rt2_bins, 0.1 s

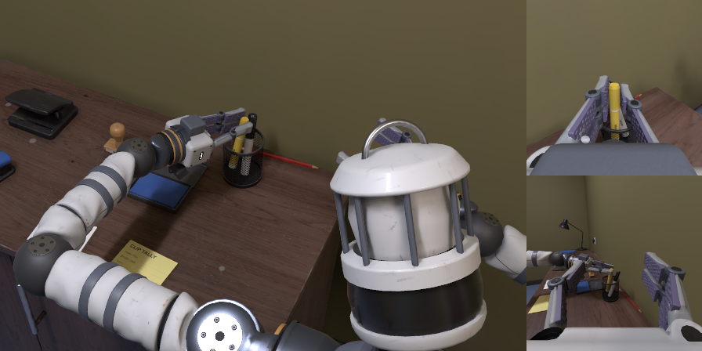R 461 168 986, 36 93 9, 93 -36 0, 86. L 534 424 868, 87 -45 -19, -47 -88 -7, 16. Camera -400 8 1799, 65 25 -72, 40 -91 5

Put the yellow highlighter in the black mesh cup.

0 128 128 128 128 128 128 72 127 129 125 128 128 128 233
